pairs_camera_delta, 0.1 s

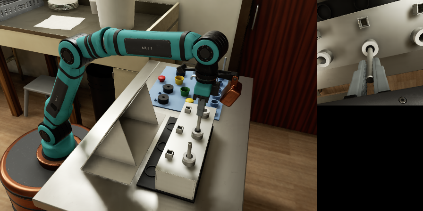R 141 17 882, -4 81 58, 32 -54 78, 11. Base. Camera 748, 3 -81 -58

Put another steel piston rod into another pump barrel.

position x=-1 y=+25 z=+18 grip=-11 | base forward=+0 left=+0 turn_left=+0.0
